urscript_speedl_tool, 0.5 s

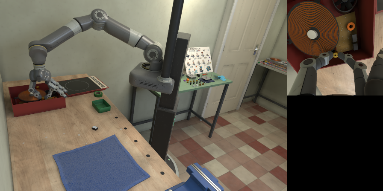R -525 649 1120, -1 100 0, 97 0 26, 12, tips 0 -18 175, 30 128 154, 0 18 177, -30 126 155. Base. Camera 1615, 5 46 89, 99 -12 0

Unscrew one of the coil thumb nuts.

speedl(in_tool([0.000, 0.000, 0.000, 0.00, 0.00, 0.00]), a=5)
rq_move(214)
set_thumb([0.000, -0.029, 0.003])
set_index([0.000, 0.000, 0.000])
set_middle([0.000, 0.029, 0.006])
set_ring([0.000, 0.000, 0.000])
set_base([0.000, 0.000, 0.000])
